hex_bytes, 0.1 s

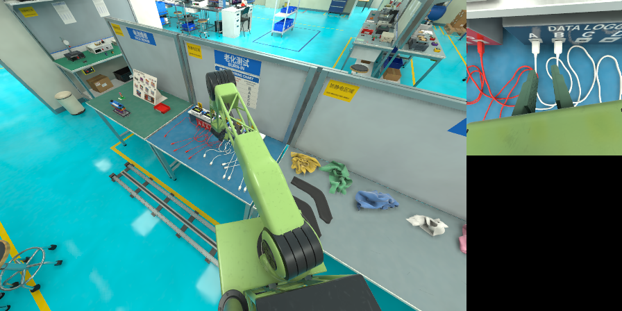R -75 1014 978, 16 86 48, 95 0 -32, 26. Base. Head -10 52. Camera 1088, 0 79 62, 100 0 0

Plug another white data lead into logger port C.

7DA7DD7E586D7F8736C0F800800800800800
